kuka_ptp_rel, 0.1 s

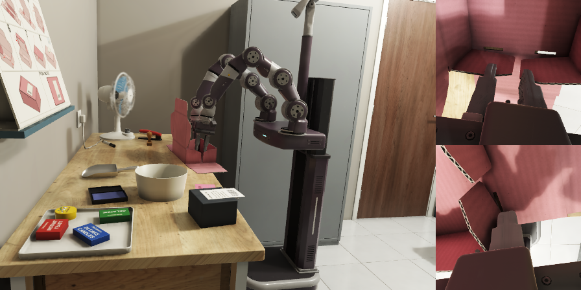R joints -2 42 2 108 20 29 -19, 460 -139 903, 0 17 -99, 5 -98 -17, 0. L joints -11 29 17 100 -3 27 -75, 478 116 938, 13 0 -99, -99 -3 -13, 30. Torso joints 716. Base. Camera 756 1656 1281, -22 -95 -20, -97 22 6

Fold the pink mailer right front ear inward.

R: PTP_REL {A1 -2.42, A2 1.26, A3 -0.70, A4 -1.92, A5 -2.49, A6 3.11, A7 4.59}
R: GRIP(0.3)
L: PTP_REL {A1 -0.03, A2 -0.05, A3 0.01, A4 0.06, A5 -0.03, A6 -0.03, A7 0.06}
L: GRIP(31.7)
